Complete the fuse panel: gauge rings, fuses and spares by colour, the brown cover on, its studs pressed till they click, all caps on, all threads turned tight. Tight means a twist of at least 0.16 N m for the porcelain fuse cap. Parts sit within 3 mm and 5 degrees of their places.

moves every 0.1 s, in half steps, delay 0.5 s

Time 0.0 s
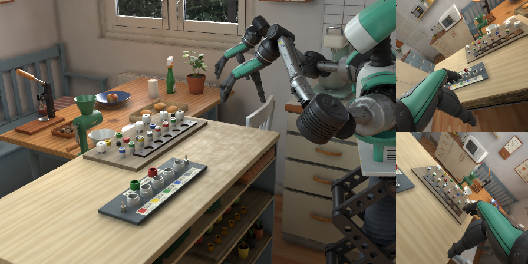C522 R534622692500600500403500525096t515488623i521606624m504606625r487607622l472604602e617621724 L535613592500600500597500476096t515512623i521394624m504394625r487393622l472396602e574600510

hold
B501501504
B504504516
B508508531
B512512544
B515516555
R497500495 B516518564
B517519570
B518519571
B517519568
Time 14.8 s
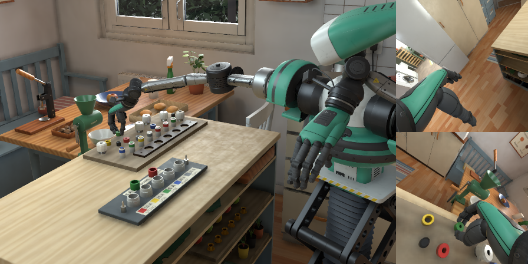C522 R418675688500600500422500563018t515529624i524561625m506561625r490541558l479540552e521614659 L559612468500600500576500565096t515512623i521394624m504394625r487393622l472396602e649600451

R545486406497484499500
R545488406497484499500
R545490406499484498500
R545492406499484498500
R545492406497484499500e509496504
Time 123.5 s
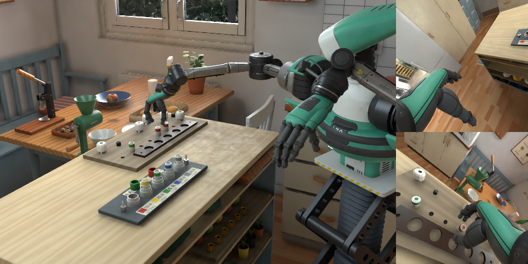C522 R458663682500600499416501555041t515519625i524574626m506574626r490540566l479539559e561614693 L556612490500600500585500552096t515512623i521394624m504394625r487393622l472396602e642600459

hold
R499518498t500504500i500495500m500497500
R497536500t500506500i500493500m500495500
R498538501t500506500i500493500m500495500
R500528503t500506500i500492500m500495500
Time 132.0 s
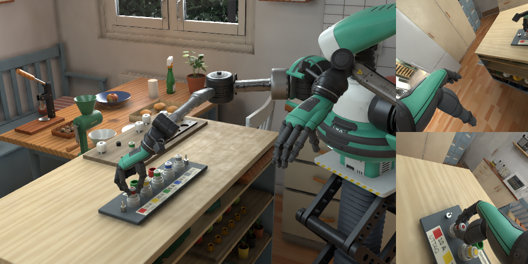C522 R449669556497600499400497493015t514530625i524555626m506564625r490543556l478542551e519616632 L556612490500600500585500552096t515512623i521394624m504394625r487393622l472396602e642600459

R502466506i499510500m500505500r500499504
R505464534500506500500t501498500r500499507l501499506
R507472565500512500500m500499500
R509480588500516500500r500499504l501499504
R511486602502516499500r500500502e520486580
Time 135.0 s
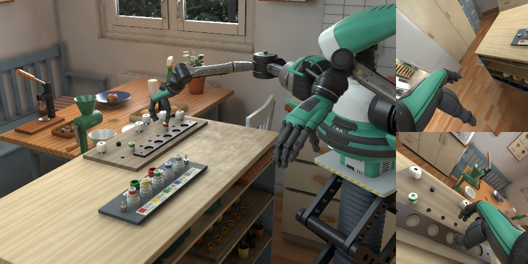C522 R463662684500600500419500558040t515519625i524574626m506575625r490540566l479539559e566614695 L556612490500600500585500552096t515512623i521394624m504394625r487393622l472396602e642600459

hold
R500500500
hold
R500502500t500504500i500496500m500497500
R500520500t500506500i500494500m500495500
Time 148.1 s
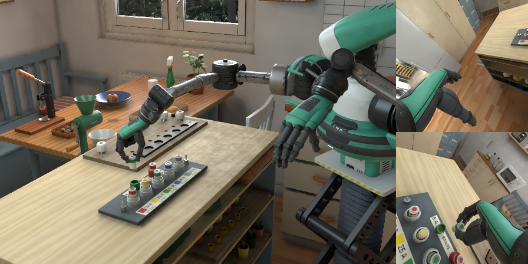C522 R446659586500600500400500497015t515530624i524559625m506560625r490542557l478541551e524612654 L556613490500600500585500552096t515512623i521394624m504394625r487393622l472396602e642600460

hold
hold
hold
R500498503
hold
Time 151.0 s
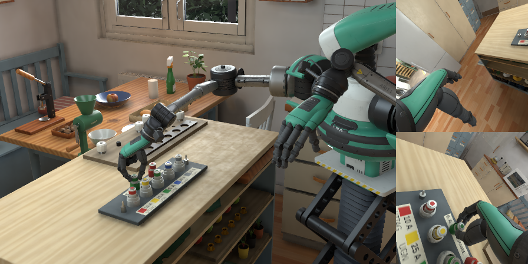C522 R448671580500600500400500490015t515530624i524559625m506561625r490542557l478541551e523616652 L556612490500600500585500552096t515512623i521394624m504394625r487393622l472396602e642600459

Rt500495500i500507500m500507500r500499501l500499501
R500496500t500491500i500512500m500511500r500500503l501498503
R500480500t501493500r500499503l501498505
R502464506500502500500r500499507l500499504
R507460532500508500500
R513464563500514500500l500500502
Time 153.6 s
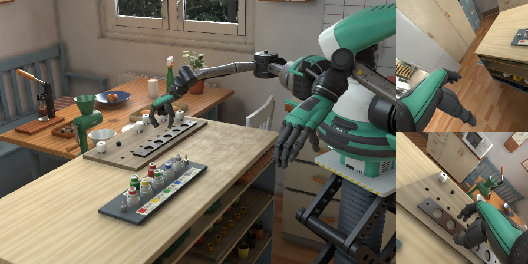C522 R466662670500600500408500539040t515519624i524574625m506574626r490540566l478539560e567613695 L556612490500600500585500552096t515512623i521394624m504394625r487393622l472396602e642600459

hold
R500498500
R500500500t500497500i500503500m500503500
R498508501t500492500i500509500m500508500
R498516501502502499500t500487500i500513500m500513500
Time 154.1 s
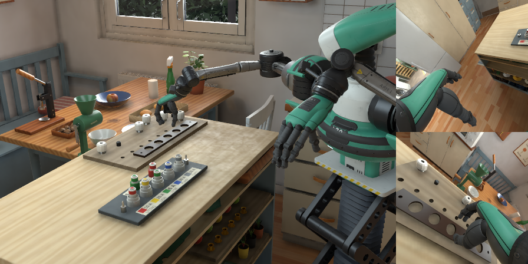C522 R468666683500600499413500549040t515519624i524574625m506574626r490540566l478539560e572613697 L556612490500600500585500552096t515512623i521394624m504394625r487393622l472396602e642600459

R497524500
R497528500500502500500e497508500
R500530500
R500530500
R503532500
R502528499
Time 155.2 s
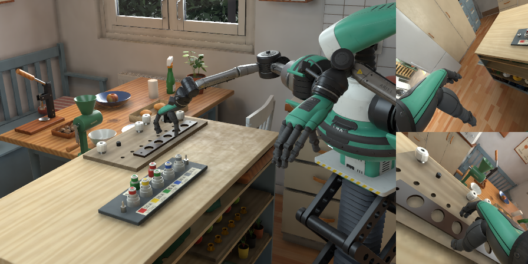C522 R468677683500600500414500550067t515506624i524587625m506588626r490540566l478539560e570613696 L556612490500600500585500552096t515512623i521394624m504394625r487393622l472396602e642600459

hold
Rt500504500i500497500m500497500
Rt500505500i500494500m500495500
R500500500t500505500
Rt500505500i500495500m500495500
Rt500504500i500495500m500495500
Rt500504500i500495500m500495500
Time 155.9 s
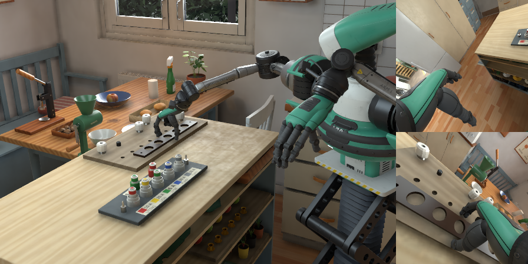C522 R468679683500600500414500551067t515506624i524587625m506588625r490540566l478539560e569613696 L556612490500600500585500552096t515512623i521394624m504394625r487393622l472396602e642600459

Rt500504500i500495500m500495500
Rt500504500i499500500m500495500
Rt500501500i499499500m500499500
Rt500509499i499496500m500497499r500500499l501500499
Rt501517497i500491499m500493498r500500497l501500497
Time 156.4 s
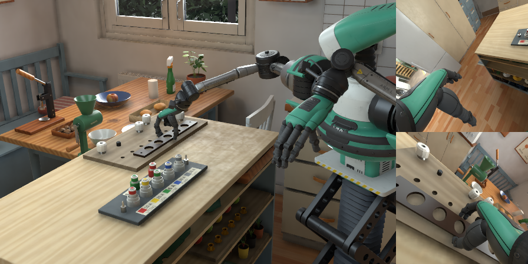C522 R468679683500600500414500550053t515513624i524580625m506581625r490540566l478539560e569613696 L556612490500600500585500552096t515512623i521394624m504394625r487393622l472396602e642600459

Rt501522496i499489498m500490497
Ri499489498r500500497l501500497
Rt501522496i499487498m500488497r500500497l501500497
hold
R502496499r500500497l500500498
R502488499
R500476497m499489498r499501497l500501498
R498464491
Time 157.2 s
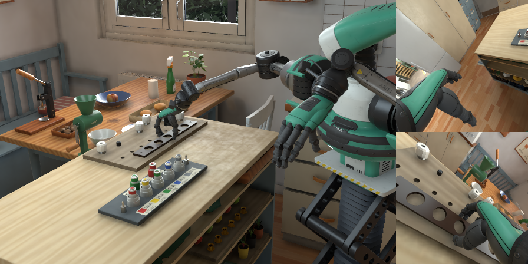C522 R468679683500600500414500551047t515516624i524578625m506578625r490540563l479539557e569613696 L556612490500600500585500552096t515512623i521394624m504394625r487393622l472396602e642600459

R498458477
R499456458i499489498r500501499l500501499
R500460440
R499466426e473506490
R499470418r500501499l500501499
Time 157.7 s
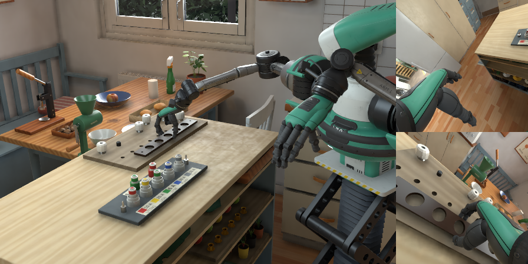C522 R468677683500600500414500550047t515515624i524577625m507577625r490540559l479539553e570613696 L556612490500600500585500552096t515512623i521394624m504394625r487393622l472396602e642600459

R497476417
R499480416
R498484414
R498486414
R499488413
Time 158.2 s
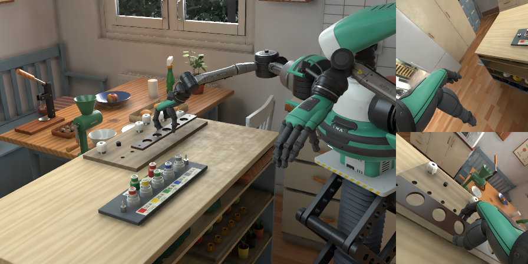C522 R468667670500600500414500550047t515515624i524577625m506577625r490542557l479541552e566613695 L556612490500600500585500552096t515512623i521394624m504394625r487393622l472396602e642600459

R499490413
R498492414
R498492414
R501492414
R501494414
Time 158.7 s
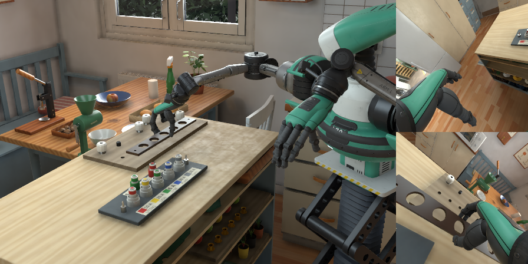C522 R467662647500600500414500551047t515516624i524577625m506577625r490542556l478542551e555613690 L556612490500600500585500552096t515512623i521394624m504394625r487393622l472396602e642600459

R498496414e451496444
R498496414e451492439
R499498413e455492436
R500502417
R498500421
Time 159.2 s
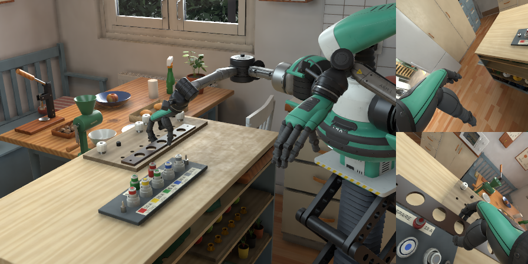C522 R467660623500600500414500551047t515516624i524577625m506577625r490542556l478542551e540613679 L556612490500600500585500552096t515512623i521394624m504394625r487393622l472396602e642600459

R501502432
R502504443
R500504457
R498504471
R500502483
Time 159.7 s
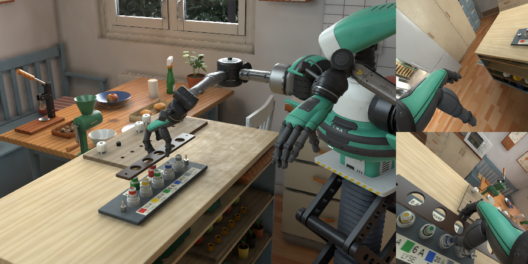C522 R466660599500600500414500551047t515515624i524577625m506577625r490542556l478542551e528612663 L556613490500600500585500552096t515512623i521394624m504394625r487393622l472396602e642600459

hold
hold
R501498502
hold
hold
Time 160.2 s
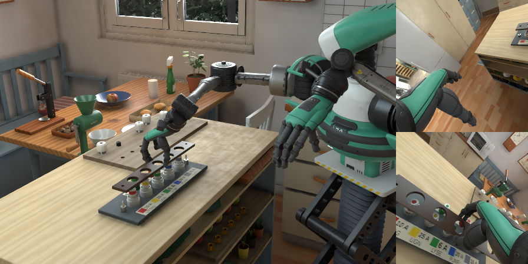C522 R466661585501600500414500551047t515515624i524577625m506577625r490542556l478542551e523612651 L556612490500600500585500552096t515512623i521394624m504394625r487393622l472396602e642600459

R498500501503502500500
R498504501506502501500
R500510500
R501518502
R501522502
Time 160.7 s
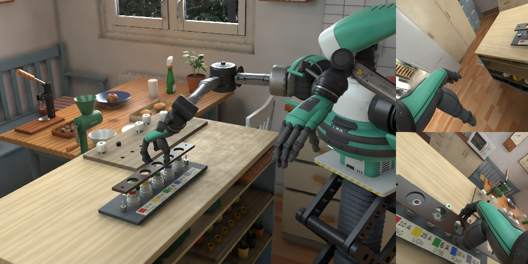C522 R466661584500600500414500550047t515515624i524577625m506577625r490542556l478542551e522612650 L556612490500600500585500552096t515512623i521394624m504394625r487393622l472396602e642600459

R501522502
R501518502t503523496r499501500
R500512500
hold
hold
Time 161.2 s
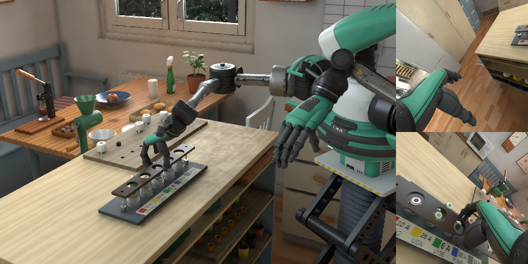C522 R466665585500600503414499551047t515515624i524577625m506577625r490542556l478542551e522613649 L556612490500600500585500552096t515512623i521394624m504394625r487393622l472396602e642600459

hold
R501498502499496498500
R498500501499494496500
R498506501
R502512499t500523496
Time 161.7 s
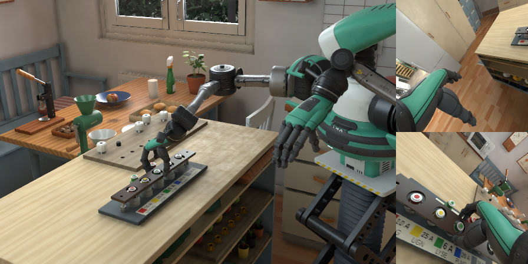C522 R466669585500600503414499551047t516515625i524577625m506577625r489543556l478542551e522615649 L556612490500600500585500552096t515512623i521394624m504394625r487393622l472396602e642600459

R503514500
R500512500
R500512500
R503512500
hold
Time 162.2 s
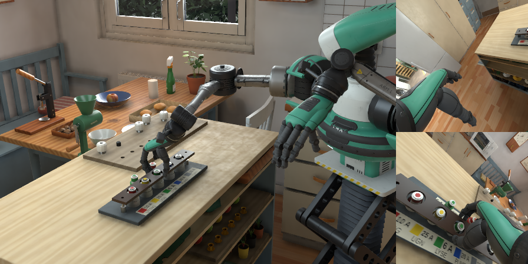C522 R465670585502600502413501549047t516515625i524577625m506577625r489543556l478542551e522615649 L556612490500600500585500552096t515512623i521394624m504394625r487393622l472396602e642600459

R500500500
hold
hold
R501500502t500517497i500492499m500492498
Rt500506500i500497500m500497500
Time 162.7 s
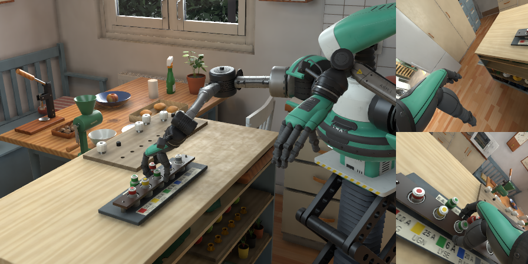C522 R466674585502600502413501549047t516516625i524577625m506577625r489543556l478542551e522616649 L556612490500600500585500552096t515512623i521394624m504394625r487393622l472396602e642600459

Rt500499500i500501500m500501500
Rt500499500i500501500m500501500
R502490499t500499500i500502500m500502500
R500480500t500498500i500502500m500502500
R500470500t500495500i500505500m500505500r500499501l500499501
R500464500t499492500i500508500m500508500r500500503
R500462500t499494500i500506500r500500504l501498505
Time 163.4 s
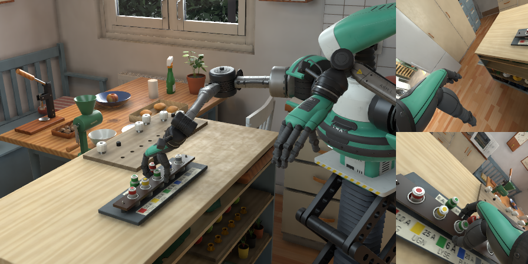C522 R466674585502600502413501549049t516514625i524578625m506578626r489543556l478542551e522616649 L556612490500600500585500552096t515512623i521394624m504394625r487393622l472396602e642600459

R500464500r500499503l501499503
R500476500r501497504l501499506
Rt500500499r501498504
Rr500499505l500499504
Rr500500502
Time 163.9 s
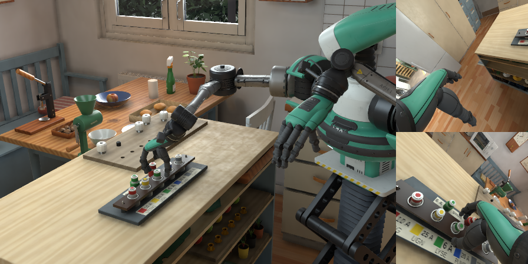C522 R466668585502600502413500549060t516509625i524584625m506584626r490542557l478541552e522614650 L556612490500600500585500552096t515512623i521394624m504394625r487393622l472396602e642600459

R501498502t500503500i500497500m500497500r500500502l500500501
R500492517500506500500t500508500i500491500m500492499
R500486537500512500500t500513500i500488500m500488499
R503484560500516500500t500512500i500489500m500488500
R503486580500520500500t500505500i499498500m500498500r500500499l500500499
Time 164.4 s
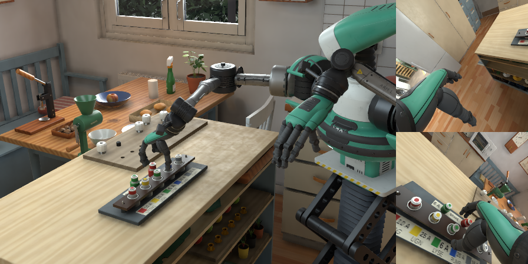C522 R466663585502600502413501549066t515506624i524587625m506587626r490540564l479539559e522613650 L556612490500600500585500552096t515512623i521394624m504394625r487393622l472396602e642600459

R503488598500522500500t500499500i500498500m500499500r499500500l501500500
R505490606501522502500t500502500i500498500m500498500
R504492612501522502500t500506499i500495499m500495499r500500499l500500499
R504492612500522500500t500501500i500499500m500499500r501500500l499500500
R504494612500522500500t500502500i500498500m500499500l501500500
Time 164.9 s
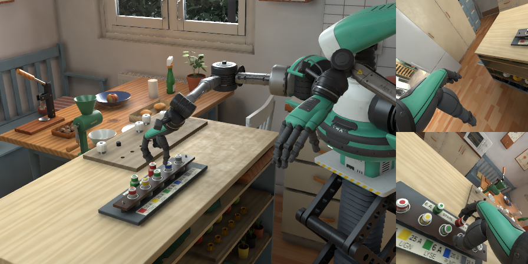C522 R466661592502600502417500555043t515518624i524575625m506576625r490540566l479539560e524612654 L556613490500600500585500552096t515512623i521394624m504394625r487393622l472396602e642600459

R503496610500520500500t501509499i499496500m500496500r500501498l501500499
R503496610502520499500t500501500i500499500m500499500r499500500l501500500
R504498612502522499500t500498500i500502500m500501500
R504498612501522502500t499495501l500500501
R504498612501522502500r500500501
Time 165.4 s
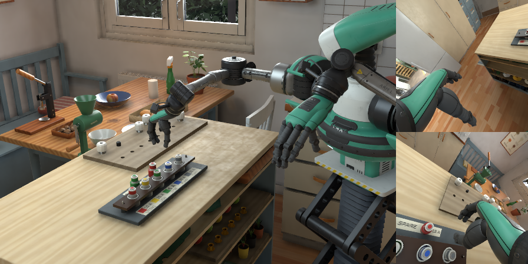C522 R467658621501600501430500572035t515522624i524571625m506572625r490540565l478539559e534612672 L556612490500600500585500552096t515512623i521394624m504394625r487393622l472396602e642600459

R504498612500522500500
R504500612500522500500e534504525
R504502612501522502500e530506520
R503502610501522502500e526504518
R501500612501522502500e522502513
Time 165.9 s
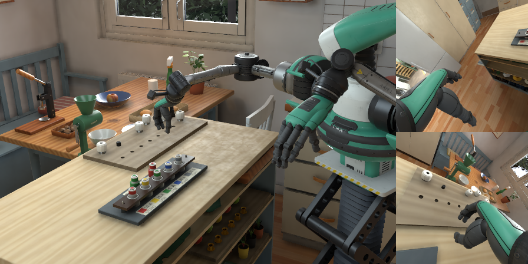C522 R468658652501600501446500584034t515522624i524571625m506572625r490540565l479539559e547612685 L556612490500600500585500552096t515512623i521394624m504394625r487393622l472396602e642600459

R504502612501522502500e517502510
R504504612501522502500e512502506
R504506612501522502500e505502504
R504508612501520502500
R503508610501520502500
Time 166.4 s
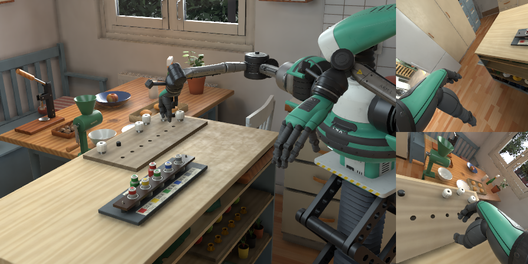C522 R469658683501600500465500594036t515521624i524572625m506572625r490540566l479539560e557613691 L556612490500600500585500552096t515512623i521394624m504394625r487393622l472396602e642601459

R503508610501522502500
R503510608501522502500
R503514593503522500500
R501516574503520500500
R500518553501518502500
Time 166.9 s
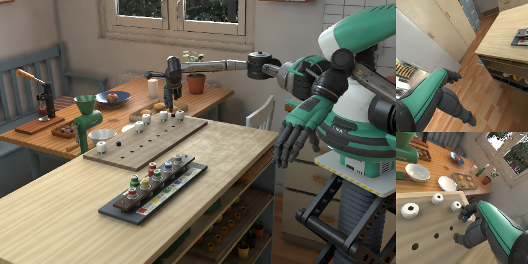C522 R470660714501600500484500599036t515521624i524572625m506572625r490540566l479539560e560613692 L556613490500600500585500552096t515512623i521394624m504394625r487393622l472396602e642600459

R500516533501514502500
R498510514
R498502504503502500500
hold
hold
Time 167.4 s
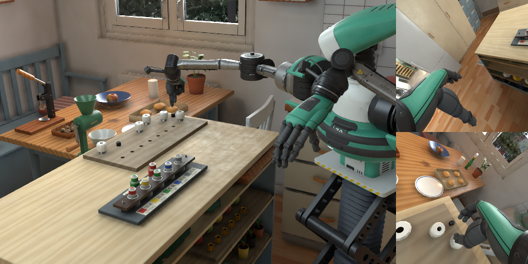C522 R471664742501600499506501600036t515521624i524572625m506572625r490540566l479539560e549613686 L556612490500600500585500552096t515512623i521394624m504394625r487393622l472396602e642600459

hold
hold
R500520500t500506500i500496500m500496500
R499540498
R497548500t500505500i500496500m500496500
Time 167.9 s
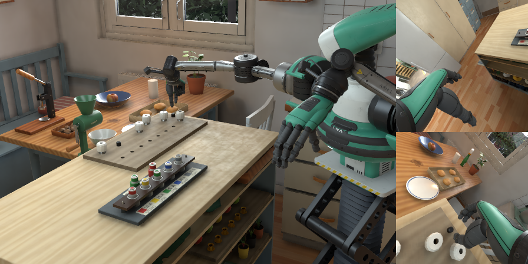C522 R471666745500600500511500599036t515521624i524572625m506572625r490540566l479539560e546614684 L556612490500600500585500552096t515512623i521394624m504394625r487393622l472396602e642600459

R498548501t500505500i500496500m500496500
R500536500t500504500i500496500m500496500
R502522499t500504500i500496500m500496500
R500510500t500504500i500496500m500496500
Rt500504500i500496500m500496500
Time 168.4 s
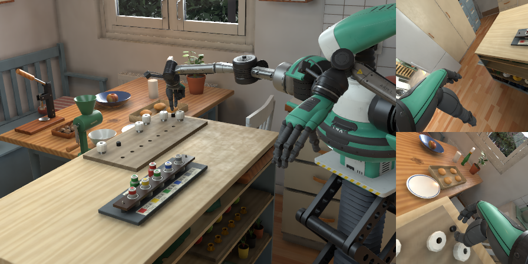C522 R471672745500600500511500599027t515526624i524568625m506569625r490540566l479539560e545614683 L556612490500600500585500552096t515512623i521394624m504394625r487393622l472396602e642600459

Rt500505500i500496500m500496500
Rt500502500i500495500m500496500
Ri500499500m500499500
Rt500506498i500499499m500498499r500500499l500500499
Rt501511496i499498498m500497498r500500497l500500498
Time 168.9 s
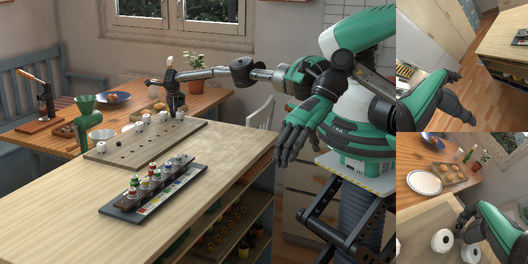C522 R470679745500600500511500599014t515533625i524562625m506562625r490540566l479539560e543617681 L556612490500600500585500552096t515512623i521394624m504394625r487393622l472396602e642600459

Rt501513495i499495498m500495497l501500497
R500494500t501511497r500500497
R502484499r500500497l501501497
R502466499500498500500m500494498r500500497
R502450496500496500500r500500497l500500498
